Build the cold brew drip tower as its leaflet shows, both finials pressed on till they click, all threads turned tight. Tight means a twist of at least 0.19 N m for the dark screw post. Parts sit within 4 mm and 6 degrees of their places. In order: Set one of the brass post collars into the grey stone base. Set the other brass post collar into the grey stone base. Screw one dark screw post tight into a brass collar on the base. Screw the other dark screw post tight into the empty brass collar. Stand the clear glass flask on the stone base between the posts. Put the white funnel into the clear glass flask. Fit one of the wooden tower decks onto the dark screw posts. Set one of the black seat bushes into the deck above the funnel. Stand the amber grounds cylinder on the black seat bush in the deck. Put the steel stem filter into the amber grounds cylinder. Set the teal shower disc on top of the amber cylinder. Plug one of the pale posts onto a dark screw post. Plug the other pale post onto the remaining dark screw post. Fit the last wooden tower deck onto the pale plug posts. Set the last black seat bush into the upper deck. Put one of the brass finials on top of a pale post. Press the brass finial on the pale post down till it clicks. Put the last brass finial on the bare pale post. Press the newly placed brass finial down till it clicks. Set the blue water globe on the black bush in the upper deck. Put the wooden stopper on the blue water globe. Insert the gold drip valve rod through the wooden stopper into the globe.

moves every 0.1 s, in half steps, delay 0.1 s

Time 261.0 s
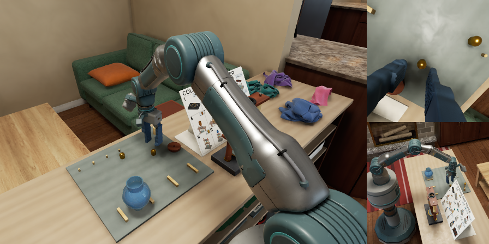C534 R462662449500600499414500552037e504546379

R502520499
R502506499
hold
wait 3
R504496499
hold
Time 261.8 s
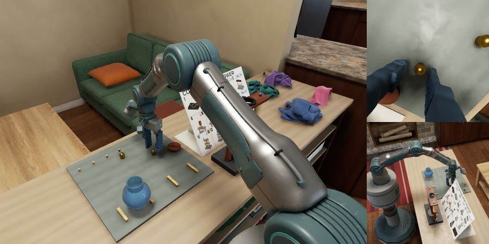C534 R462669449500600500415500552037e503550381

hold
hold
R504516499
R504532499
R504540499
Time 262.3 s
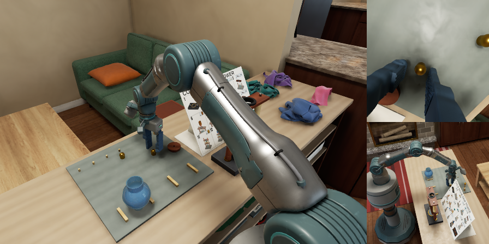C534 R463671449500600500415500552037e504550381

R502532499502500499476
R503518497
R505504494
hold
R503496497
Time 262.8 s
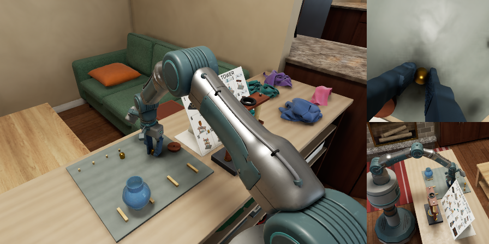C534 R463676449500600501415500552021e503554382

hold
hold
R501498497500500500490
hold
hold
R502496499
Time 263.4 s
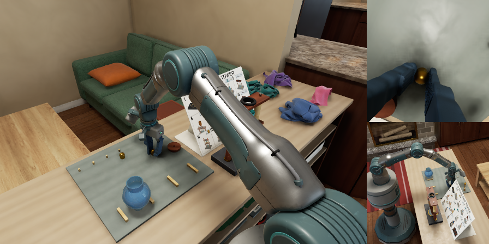C534 R464677449500600500415500552021e503554382

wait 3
R501474497
R503448497
R508410498
R513390496
R523374495
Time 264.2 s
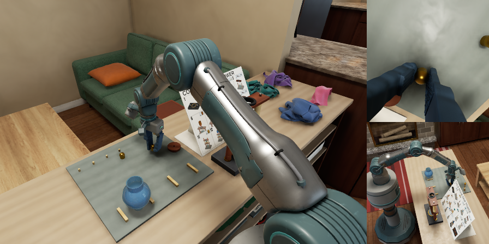C534 R464668448500600501415500552021e504547380

R536370493
R553374494
R567380492
R582392489
R594404487
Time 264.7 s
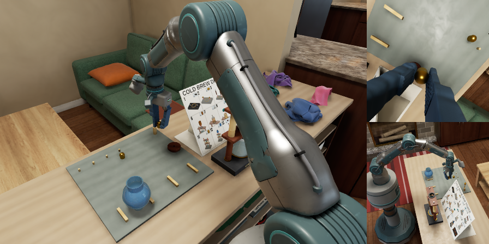C534 R474636447500600501415499552021e514527371

R609420487
R617432486
R623444484497500499500
R625450484497502497500
R627452485497504497500
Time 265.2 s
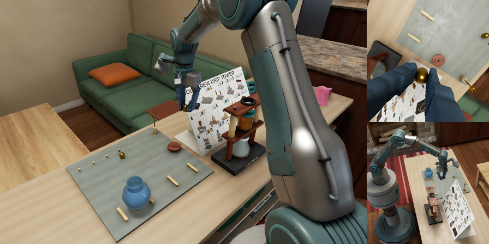C534 R502617444499600501415499552021e531511361

R627452483497504497500
R623452484497504497500
R617454484
R598462486497502497500
R576474489497502499500
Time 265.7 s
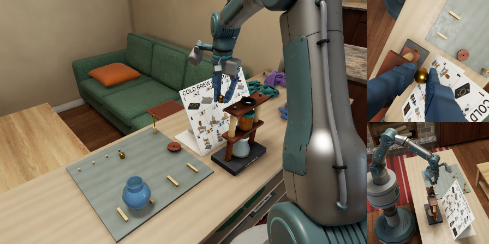C534 R533605440501600498416501555021e545503353

R546496494
R522514497
R505514496
hold
hold
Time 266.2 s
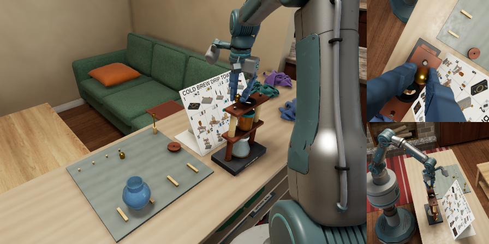C534 R544604439501600497417502555021e549502352

hold
R499498498
hold
hold
R497498497
hold
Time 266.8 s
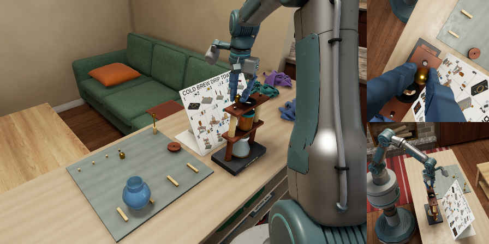C534 R544604438501600497417502555021e549502352

hold
hold
R499498496
R498500492
R494502489
R494502489
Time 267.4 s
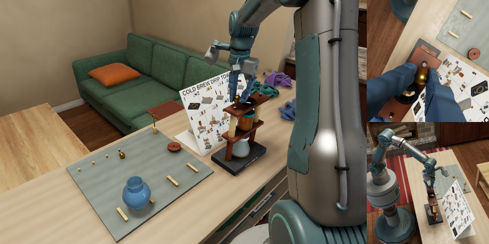C534 R544605438501600497417502555021e549502352

R494502489
R494504487
R494504487
R497506490
R498506494
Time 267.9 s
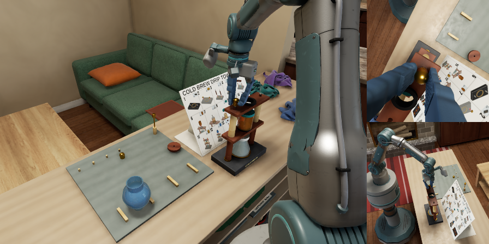C534 R542606436501600497417502555021e548501351

R499508498
R499508498
R499510498
R499510496
R499510496
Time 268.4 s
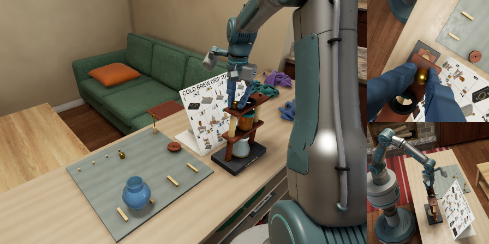C534 R542609436501600497417502555021e548502352

R499508496
hold
hold
hold
R499498496500500500511
hold
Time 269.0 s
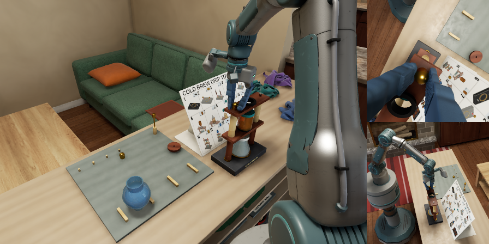C534 R542611436501600497417502555021e548502352

hold
R499498498
hold
hold
hold
hold
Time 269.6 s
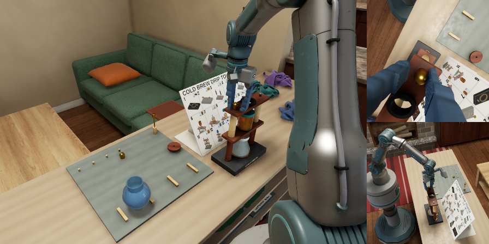C534 R542611436501600497417502555032e548502353

hold
R499494496
hold
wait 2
R499482496
R499466496502500499500
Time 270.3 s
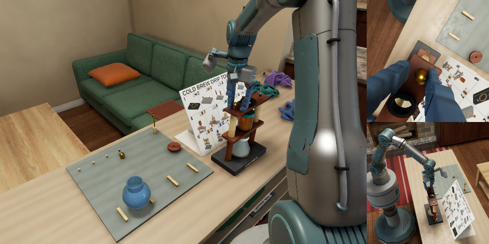C534 R542611436501600497417502555032e548502352

R506458492504500501500
R512464486
R518480484503500501500
R517498486503500501500
hold
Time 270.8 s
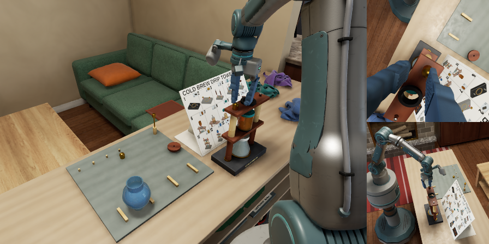C534 R544603434501600499417501555032e549499347

R503502495
hold
R499498496
R499498496
R499504496
R499508496
R499514496
R499520496
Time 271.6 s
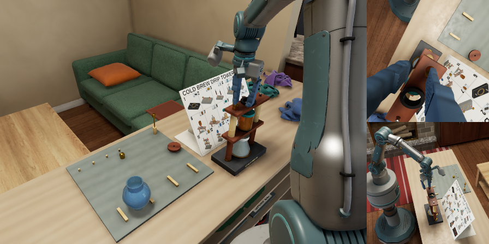C534 R546604433500600500417500555032e550498346

R499526496
R499526496
R501530496
hold
hold
R501494497
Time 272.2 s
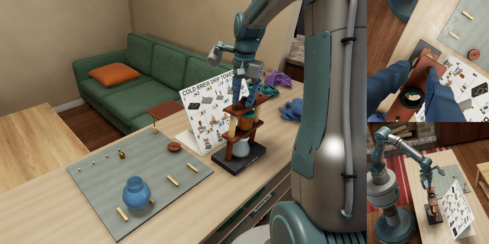C534 R545605433500600502417499555032e550499347

R501486496
R499466496
R495450491
R479444494
R455460497500496500506
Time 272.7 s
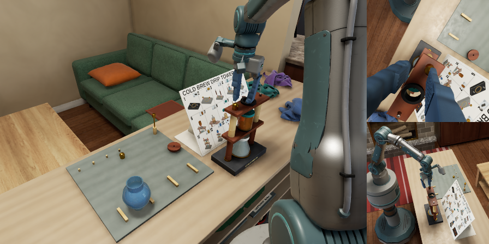C534 R545599433500600500417500555032e550498344

R423502501500492500500
R399540505500490500500
R386564504500488500500
R384568503500484500500
R384568503501482502500
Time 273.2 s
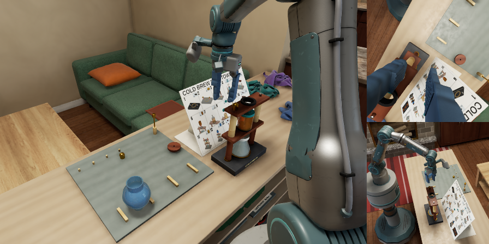C534 R526602435501600500413501550038e543500348

R384568503501482502500
R386568504501482502500
R386568504501480502500
R386570504501480502500
R386570504501480502500
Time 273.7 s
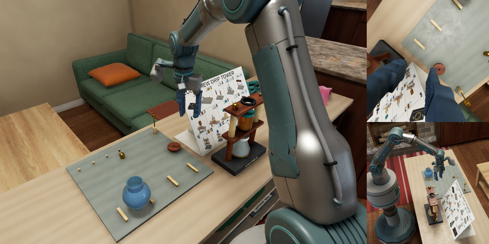C534 R496620436501600499406501535038e528509359

R386570504501480502500
R386570504501480502500
R386570504503480503500
R389572506503482503500
R389570506501482502500
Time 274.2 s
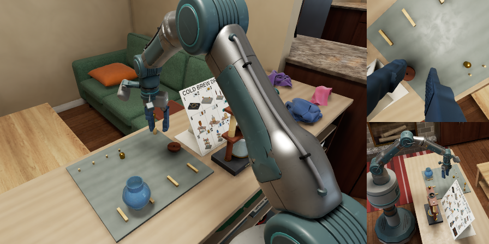C534 R467639438501600499402501518038e510526368

R389572508501484502500
R391570507501486502500
R397566505501488504500
R413558504501492504500
R432550503501496502500
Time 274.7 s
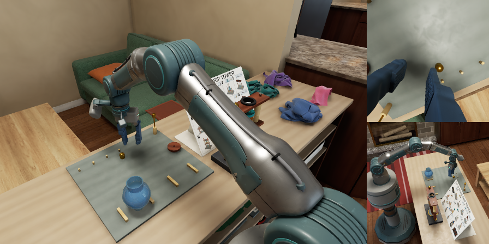C534 R439657440501600499400501504038e493550373

R463542503503498501500
R486534502
R503518501
hold
hold
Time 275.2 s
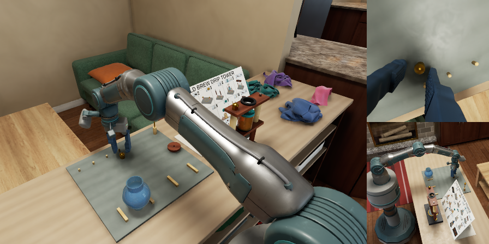C534 R429668441501600500400501502038e487565374

hold
hold
hold
R504498499
R506498500
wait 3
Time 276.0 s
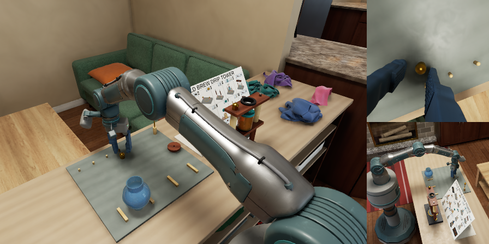C534 R430668441500600500400500502038e487564375

R504514499
R504532501498500501500
R504542501
R502534499501500502476
R503518497
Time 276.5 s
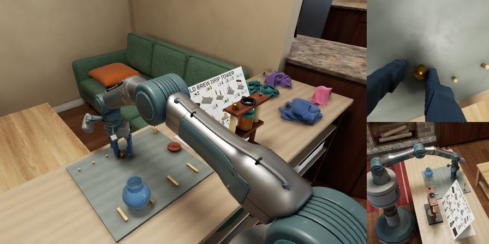C534 R430675442500600499400500502038e487569376

R508504498
R506496500500500500500
hold
R503498497
hold
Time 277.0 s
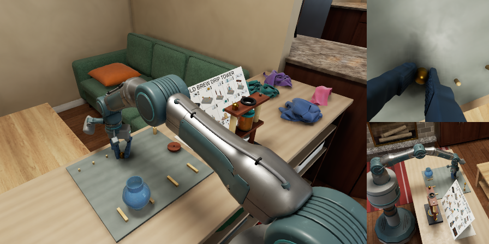C534 R430676442500600500400500502021e487570376

R504496499500500500490
hold
hold
hold
hold
R512478498
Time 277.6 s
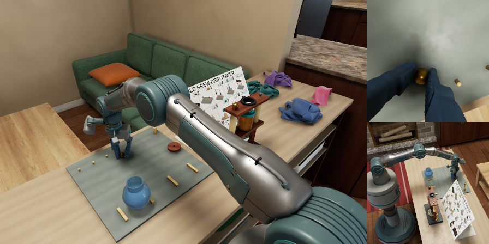C534 R430676442500600500400500502021e487570376

R528460502
R559444509
R590440512
R610434516
R616430516
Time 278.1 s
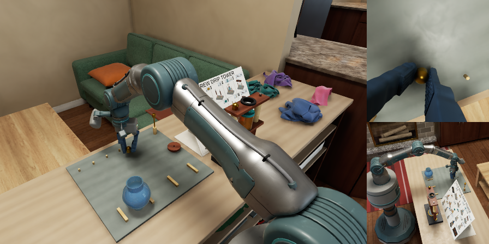C534 R441668443500600500400500502021e493556376

R617430518
R617430518
R617432518497502499500
R617430518
R617430518
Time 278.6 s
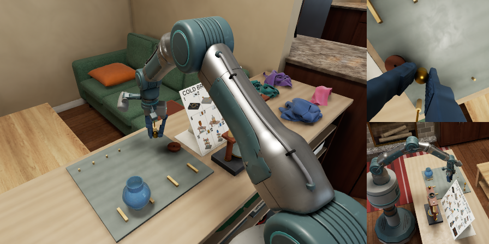C534 R470650447499600500400499503021e510535376

R617428518499502498500
R614428517
R614428517
R612428517
R614428517499502498500
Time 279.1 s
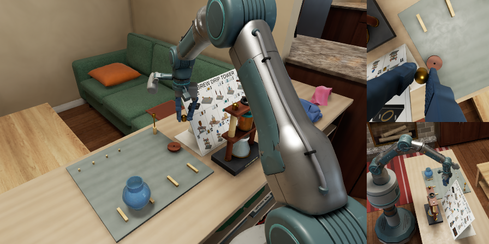C534 R499633452499600499400499504021e527522373

R612426517
R612426515
R610426516500502500500
R610426516
R610426516499502498500
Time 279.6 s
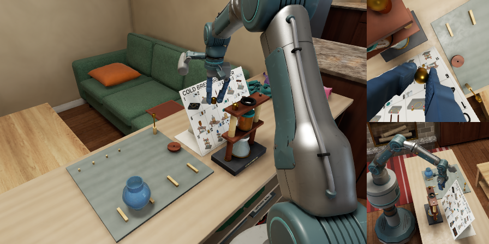C534 R528615456499600499400499505021e542514368

R610426516
R610426516
R607430515
R601446514
R590472512499502498500
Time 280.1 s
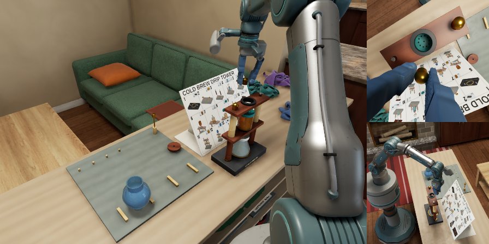C534 R557597460499600499400499506021e554512367

R565514507
R539546504
R515554500
R503540497
R499518496
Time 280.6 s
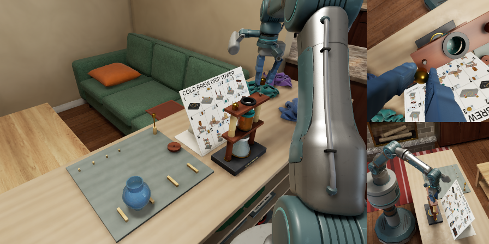C534 R572601463499600498400500507021e560516371

hold
hold
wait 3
R496498495
hold
R496496495
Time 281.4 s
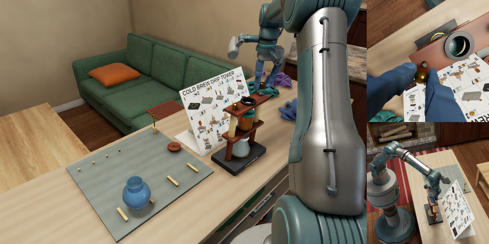C534 R571604462500600498400500507021e560516371

hold
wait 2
R499500496
R498502494
R500504492
R499504490
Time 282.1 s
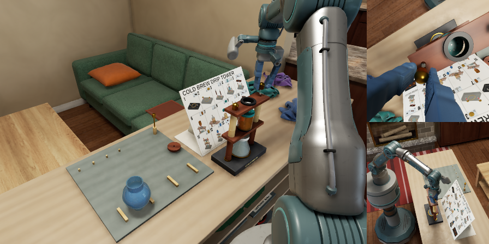C534 R571604462500600498400500507021e560516371

R499506490
R500506492
R498504492
R500504492
R498506494
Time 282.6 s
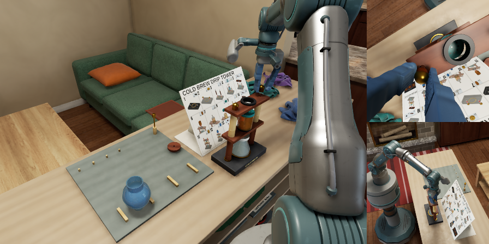C534 R571606461500600498400500507021e560515370

R499508496
R499508496
R499506496
R499506496
R499508498
